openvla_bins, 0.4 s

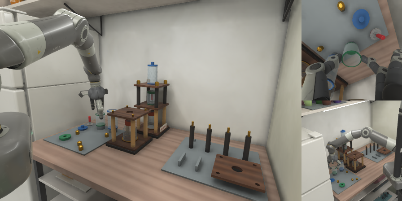R -318 83 1049, 6 96 28, -41 -23 88, 52, tips 0 -39 176, 30 120 161, 0 36 178, -30 120 161. Base. Camera 417, 2 -98 -21

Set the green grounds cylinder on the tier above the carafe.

128 106 123 128 127 128 61 128 132 127 128 121 133 128 124 126 128 120 134 128 128 128
